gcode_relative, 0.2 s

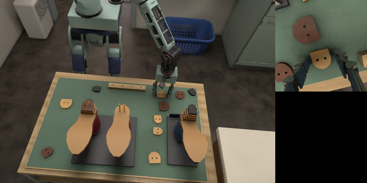R 409 432 34, 0 0 -100, -2 -100 0, 61. Base. Camera 1050 302 932, -58 0 -82, -6 100 5

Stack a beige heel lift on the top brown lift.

G91 G1 X0.0 Y0.0 Z0.0 A0.0 B0.0 C0.0 S32.7
